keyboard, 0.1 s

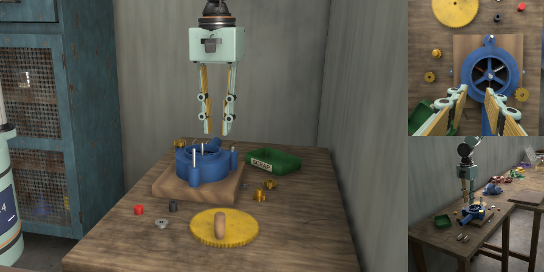R 36 252 910, 2 100 -1, -93 2 37, 37. Base. Camera 407, 0 30 95, 100 -1 0

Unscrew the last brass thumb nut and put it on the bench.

> a18 r1 w6 e8
